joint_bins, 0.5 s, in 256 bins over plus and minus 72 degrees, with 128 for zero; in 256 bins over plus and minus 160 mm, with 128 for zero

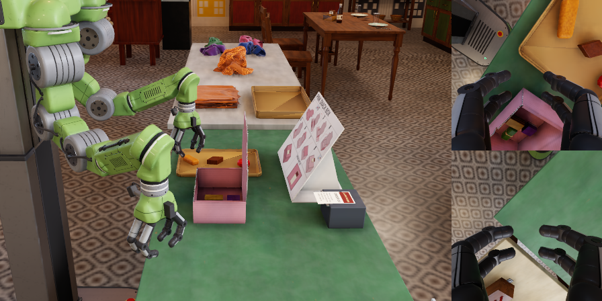R joints 47 -15 79 51 114 155 17, 366 -508 157, 0 1 -100, 65 76 1, 34, tips 18 -25 131, 18 25 130, -18 25 131, -18 -25 131. L joints -4 -44 79 79 117 151 -21, 383 169 118, 0 1 -100, 79 61 1, 48, tips 19 32 146, 18 -32 147, -18 -32 146, -18 32 147. Torso joints 709. Base. Camera 515 -1451 797, 0 92 -39, 100 0 1

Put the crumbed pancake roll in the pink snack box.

129 131 125 127 130 127 128 68 128 128 128 128 128 128 128 128 128 128 128 128 125 128 128 128 126 129 130 97 128 128 128 128 128 128 128 128 128 128 128 128 128 128 215 128
